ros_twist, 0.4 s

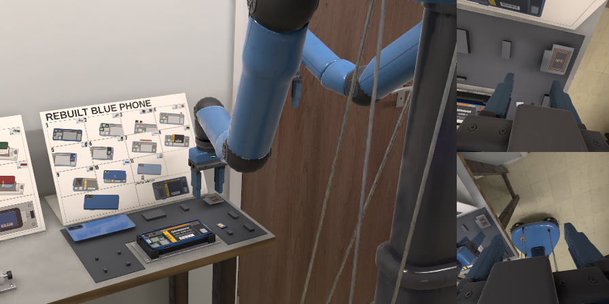R 634 -67 256, 0 0 -100, 0 -100 0, 94. L 550 171 60, 0 0 -100, 18 -98 0, 57. Base. Camera -828 669 764, 86 -35 -37, -36 -93 3

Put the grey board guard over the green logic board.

right_twist: {linear: {x: 0.000, y: 0.000, z: 0.000}, angular: {x: 0.00, y: 0.00, z: 0.00}}
right_gripper: {position: 0.094}
left_twist: {linear: {x: 0.079, y: -0.064, z: -0.065}, angular: {x: 0.00, y: 0.00, z: 0.00}}
left_gripper: {position: 0.057}
cmd_vel: {linear: {x: 0.000, y: 0.000}, angular: {z: 0.000}}
